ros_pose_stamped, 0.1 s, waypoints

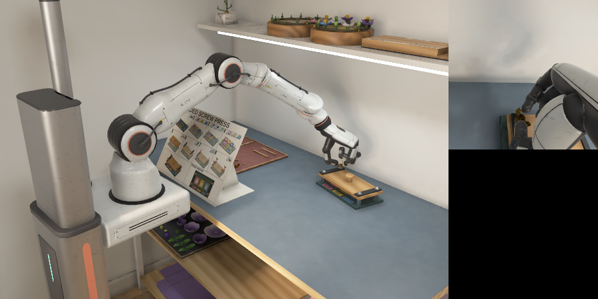R 855 -212 63, 3 -3 -100, 69 -72 4, 8, tips 25 45 155, 25 87 157, 9 63 93, -14 60 82, -31 58 74. Base. Camera -556 -1075 799, 62 68 -38, 74 -68 -1
pose: {position: {x: 0.8550, y: -0.2124, z: 0.0629}, orientation: {x: 0.929, y: 0.371, z: 0.007, w: 0.017}}
gripper: {position: 0.0085}
thumb: {thumb_x: 0.0246, thumb_y: 0.0453, thumb_z: 0.1546}
index: {index_x: 0.0251, index_y: 0.0869, index_z: 0.1567}
middle: {middle_x: 0.0094, middle_y: 0.0633, middle_z: 0.0932}
ring: {ring_x: -0.0140, ring_y: 0.0601, ring_z: 0.0816}
little: {little_x: -0.0313, little_y: 0.0581, little_z: 0.0739}
base: {forward: 0.0000, left: 0.0000, turn_left: 0.000}

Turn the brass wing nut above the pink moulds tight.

pose: {position: {x: 0.8549, y: -0.2122, z: 0.0632}, orientation: {x: 0.929, y: 0.371, z: 0.007, w: 0.016}}
gripper: {position: 0.0226}
thumb: {thumb_x: 0.0236, thumb_y: 0.0364, thumb_z: 0.1556}
index: {index_x: 0.0236, index_y: 0.0966, index_z: 0.1566}
middle: {middle_x: 0.0084, middle_y: 0.0633, middle_z: 0.1022}
ring: {ring_x: -0.0140, ring_y: 0.0571, ring_z: 0.0906}
little: {little_x: -0.0293, little_y: 0.0541, little_z: 0.0799}
base: {forward: 0.0000, left: 0.0002, turn_left: 0.000}
